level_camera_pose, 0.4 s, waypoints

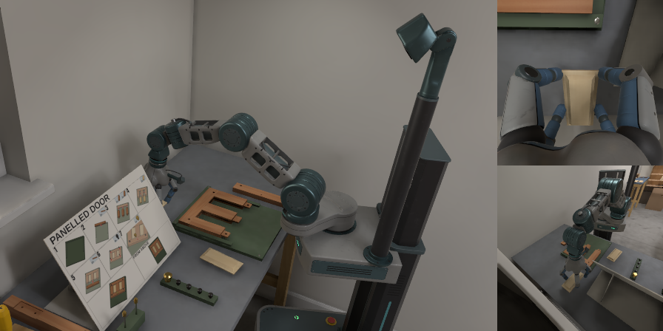R -250 986 1359, -12 99 3, -92 -10 -38, 85, tips 0 -52 157, 53 0 157, 0 52 157, -53 0 157. Base. Camera 1850, 5 51 86, 100 -10 0
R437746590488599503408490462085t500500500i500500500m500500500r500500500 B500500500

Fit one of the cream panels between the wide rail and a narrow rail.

R474731597451586516419462456070t500507499i488500498m500488498r512500498
